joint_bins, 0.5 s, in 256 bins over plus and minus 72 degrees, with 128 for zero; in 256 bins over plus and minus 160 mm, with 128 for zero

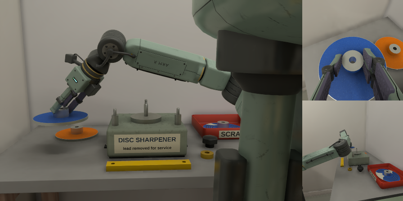R joints 8 107 -72 98 -94 65 32, 641 494 150, 29 65 -70, 91 -41 0, 42. Torso joints 605. Camera -129 240 304, 98 -1 -18, -1 -100 0

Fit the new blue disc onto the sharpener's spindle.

149 125 147 127 151 139 97 66 128
